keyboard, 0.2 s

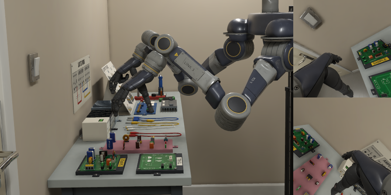R -93 304 2015, 0 100 0, -99 0 -14, 96, tips 15 -12 123, 24 105 124, 6 106 125, -10 40 66, -21 39 60. L -53 306 1567, 0 100 0, 99 0 14, 96, tips 15 12 123, 21 -106 124, 4 -106 125, -13 -107 122, -28 -104 102. Base. Camera 1339, -1 17 99, 100 3 0

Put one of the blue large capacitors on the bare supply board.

R> d1 B 22 17 -0.9
